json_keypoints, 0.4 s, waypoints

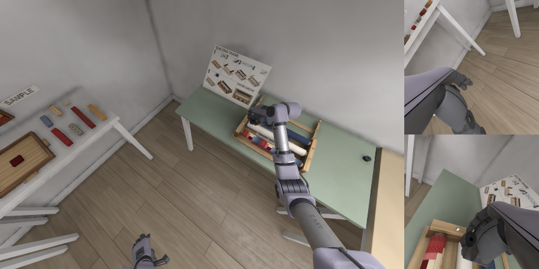R 610 -369 948, 0 0 -100, 92 40 0, 26, tips 15 26 124, 22 67 125, 5 67 125, -12 42 56, -28 39 51. L 84 265 753, -25 6 -97, -87 -45 20, 96, tips 15 12 123, 26 -105 124, 5 -106 125, -16 -106 122, -40 -102 103. Base. Camera 224 -10 1597, 47 -7 -88, -16 -99 0
{"right": {"points": [610.2, -368.7, 1067.9, 589.2, -378.3, 948.0, 631.2, -359.9, 947.9], "thumb": [15.0, 26.1, 124.2], "index": [22.3, 67.2, 125.4], "middle": [5.0, 66.6, 124.7], "ring": [-11.7, 42.5, 56.0], "little": [-27.5, 39.2, 51.4]}, "left": {"points": [114.9, 258.6, 868.8, 34.2, 239.0, 764.6, 134.8, 291.7, 741.2], "thumb": [15.0, 12.0, 123.1], "index": [25.9, -105.4, 124.4], "middle": [5.0, -106.2, 125.3], "ring": [-16.1, -106.4, 121.7], "little": [-39.7, -102.0, 103.2]}, "base": [0.0, 0.0, 0.000]}

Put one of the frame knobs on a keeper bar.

{"right": {"points": [635.7, -333.3, 1070.9, 623.3, -341.8, 950.9, 648.5, -323.8, 951.0], "thumb": [16.0, 48.1, 117.2], "index": [21.3, 55.1, 122.2], "middle": [5.0, 56.9, 120.8], "ring": [-11.6, 42.1, 56.1], "little": [-27.5, 40.2, 50.4]}, "left": {"points": [114.8, 258.7, 868.8, 33.9, 238.8, 764.7, 134.5, 291.5, 741.1]}, "base": [-0.1, -0.2, 0.000]}
